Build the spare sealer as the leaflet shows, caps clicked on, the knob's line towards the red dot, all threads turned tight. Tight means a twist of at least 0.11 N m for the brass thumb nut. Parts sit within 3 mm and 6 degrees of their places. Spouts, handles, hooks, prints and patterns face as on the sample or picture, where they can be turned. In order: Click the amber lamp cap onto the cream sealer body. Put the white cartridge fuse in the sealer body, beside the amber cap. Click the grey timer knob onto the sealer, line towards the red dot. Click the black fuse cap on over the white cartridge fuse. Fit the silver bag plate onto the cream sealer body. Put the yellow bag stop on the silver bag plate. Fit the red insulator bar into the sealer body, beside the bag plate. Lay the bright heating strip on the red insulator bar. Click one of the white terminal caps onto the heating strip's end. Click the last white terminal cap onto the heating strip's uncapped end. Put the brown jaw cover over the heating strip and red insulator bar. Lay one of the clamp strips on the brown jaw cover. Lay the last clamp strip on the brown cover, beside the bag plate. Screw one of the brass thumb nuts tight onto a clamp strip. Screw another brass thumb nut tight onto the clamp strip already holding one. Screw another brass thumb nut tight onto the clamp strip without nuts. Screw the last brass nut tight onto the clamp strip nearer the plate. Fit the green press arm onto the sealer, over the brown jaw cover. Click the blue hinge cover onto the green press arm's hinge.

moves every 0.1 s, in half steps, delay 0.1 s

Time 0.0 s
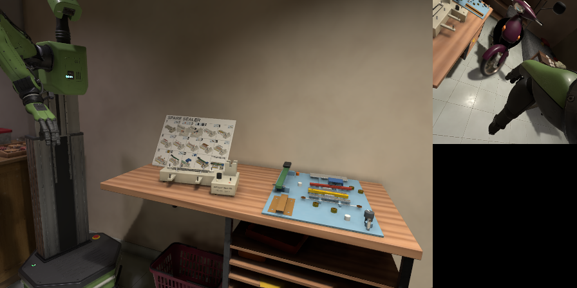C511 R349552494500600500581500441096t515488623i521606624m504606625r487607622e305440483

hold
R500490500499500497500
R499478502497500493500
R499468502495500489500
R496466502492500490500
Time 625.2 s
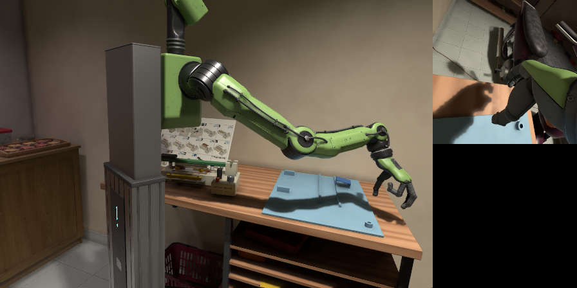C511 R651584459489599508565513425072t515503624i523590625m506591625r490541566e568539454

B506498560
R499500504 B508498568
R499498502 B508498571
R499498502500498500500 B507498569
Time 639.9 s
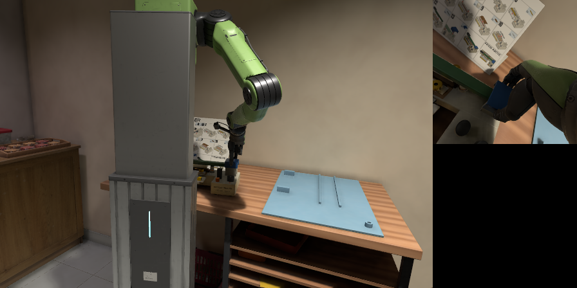C511 R524576531495600500520501598054t515511624i524580625m506581625r490542557e534501440

R502518494
R503522492
R502526489
R503528488
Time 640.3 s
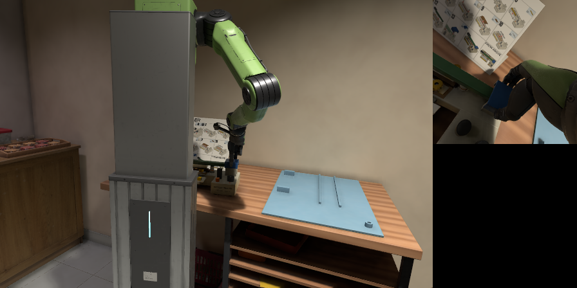C511 R524576531495600500520500598054t514511624i524580625m506581625r490543556e534501439

R504532486
hold
hold
R504524493t506550483i498474494m500475493
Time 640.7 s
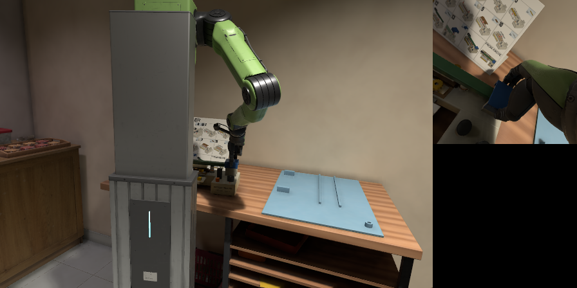C511 R524577531495600501519500598054t514512624i524580625m506581625r490543556e534501439

R504518498496502499500t504542488i498478496m500479495r500500499
R502510501t503535492i498482497m500483496
R502504501t502527496i499487499m499488498r500501498
R502502501498500499500t502518498i499492499m499492499
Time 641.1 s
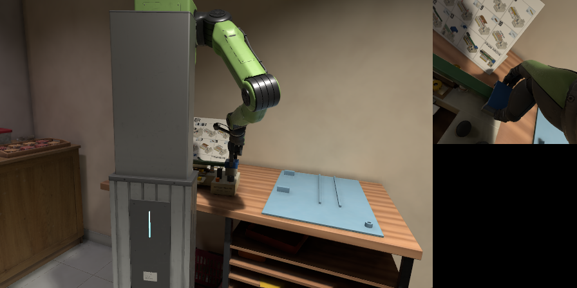C511 R524577531495600500521501598055t514510624i524579625m507580625r490543555e534502440

R502500501t502515499i499494500m500494500r499500500
R502498501t501513499i499496500m500496500r500500501
R503496499t501512500i500497500m500497500
R500494500t501511500r501499502
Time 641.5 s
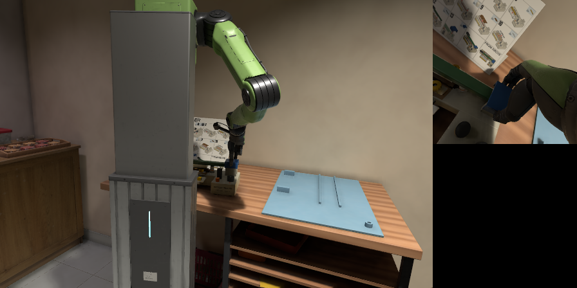C511 R524576532496600499520501598056t514508624i524579625m507579625r489544555e534502440

R500494500t500510500i500497500m500498500
R500492500500500500500t500509500i499497500r500499502
R500492500i499498500r500499502
Rr500499503
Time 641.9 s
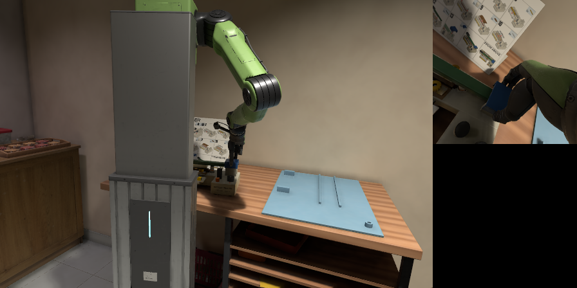C511 R524576532496600499520502598057t515508625i524580626m507580626r490543557e535501440

Rt499508499
hold
Rr500500501
R500496500t500506500i500498500m500498499
Rt500502500i500499500m500499500
Rt500499500i500501500m500501500r500500499
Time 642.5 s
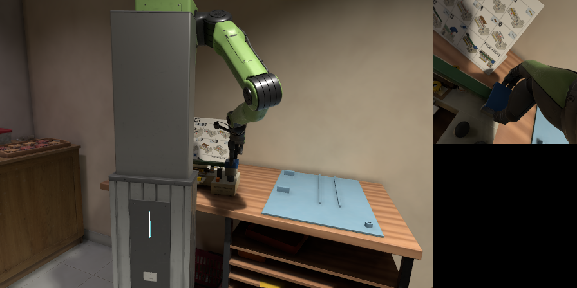C511 R524575532496600499520502598058t514507624i524580626m507580625r490542560e535501440

Rt500498500i500502500m500503500
Rt500497500i500504500m500504500
Rt500497500i500505500m500504500
Ri500504500m500504500r500500501
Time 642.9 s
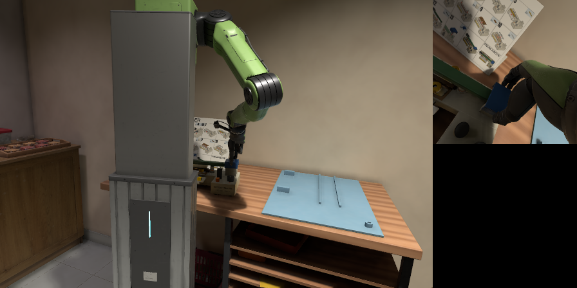C511 R524575532496600499520502598064t514504624i524583626m507584626r490542559e535501440

Rt500501500i500504500m500504500r500499503
Rt501502500r500499505
Rr500499505
hold
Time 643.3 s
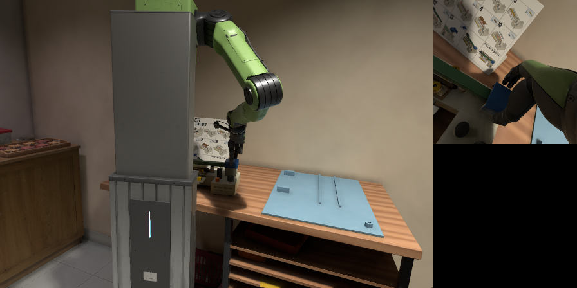C511 R524575532496600499520502598068t515504624i524587626m507588626r490541563e535501440

Rt500501500
Rr500500501
R500496500t500497500i500505500m499504500
R500478500500498500500t500495500i500506500m499506500
R504458498499498502500
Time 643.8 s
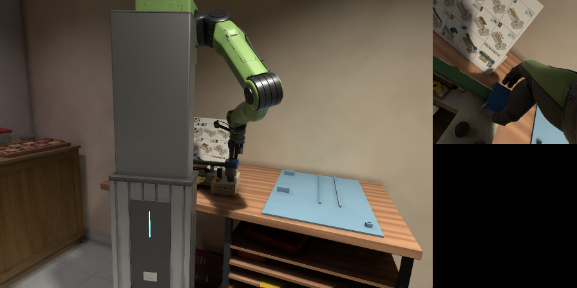C511 R524574532496600499520502598071t515504624i524590626m506590626r490540566e536501440

R511444495499492504500t500497500
R514438497500486507500
R510440499496482509500
R501446503493482510500
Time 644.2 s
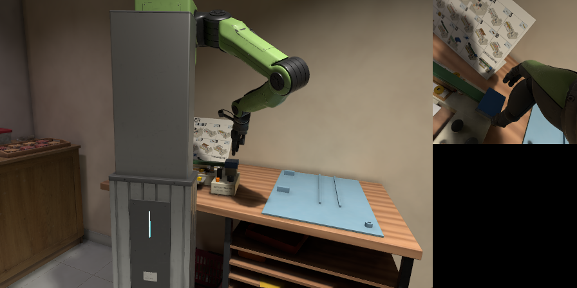C511 R526563531492600498513503599079t515500624i524593626m506594626r490540566e553489444

R494456506492482509500
R491466506490484508500
R492476504492488504500
R493484503493492503500
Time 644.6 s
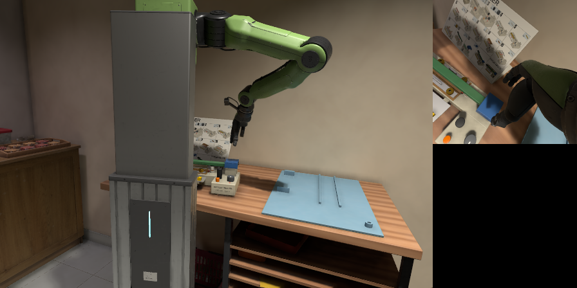C511 R525554532486599491500510600079t515500624i524593626m506594626r490540566e577471463

R497490501
hold
hold
hold
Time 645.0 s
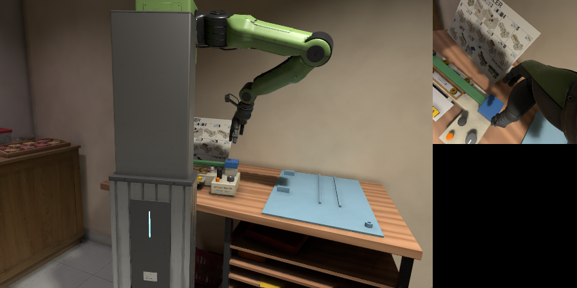C511 R524552532486598488498512599079t515500624i524593626m506594626r490540566e582466471

hold
hold
hold
hold
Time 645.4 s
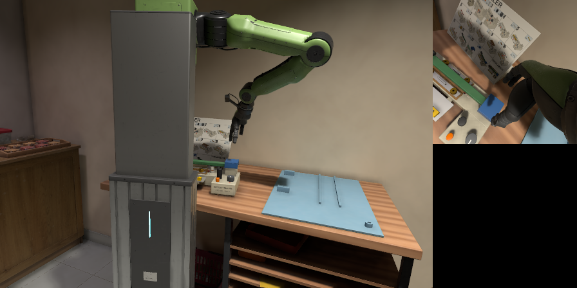C511 R524552532486598488498512599079t515500624i524593626m506594626r490540566e582466471

hold
hold
hold
hold
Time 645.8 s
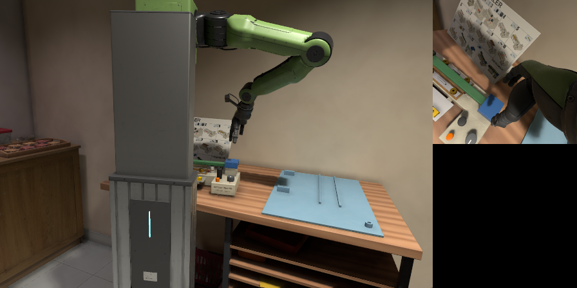C511 R524552532486598488498512599079t515500624i524593626m506594626r490540566e582466471

done
